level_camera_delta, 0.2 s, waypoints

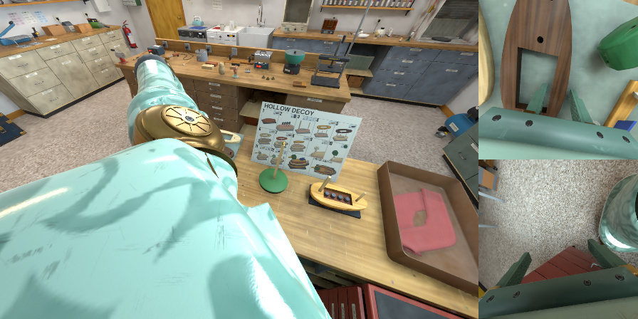R 105 748 -403, -25 89 -38, -25 31 92, 110. L -178 616 582, 0 100 -1, -28 -1 -96, 42. Base. Head 69 48. Camera 1483, 0 75 66, 100 0 0

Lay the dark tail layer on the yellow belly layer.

R500500500 L500501500500500500500 B500500500
